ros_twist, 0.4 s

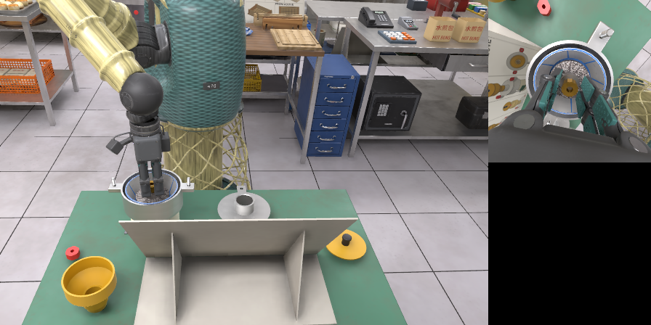R 670 -280 158, 0 0 -100, -100 6 0, 37. Camera 1412 -339 728, -76 30 -57, 34 94 5

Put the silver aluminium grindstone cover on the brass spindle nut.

twist: {linear: {x: 0.000, y: 0.015, z: 0.109}, angular: {x: 0.00, y: 0.01, z: 0.35}}
gripper: {position: 0.040}
